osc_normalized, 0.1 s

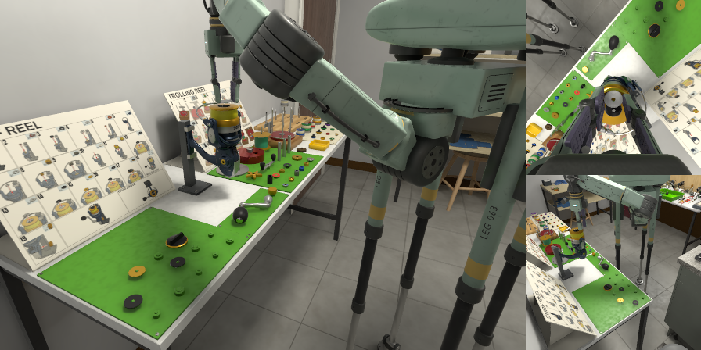R 475 -361 302, 0 0 -100, 98 -20 0, 30. Base. Camera 791 367 431, -46 -79 -41, -87 50 1

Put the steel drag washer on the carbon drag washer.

[-0.010, -0.059, -0.010, 0.000, 0.000, 0.000, 0.59, 0.000, 0.000, 0.000]
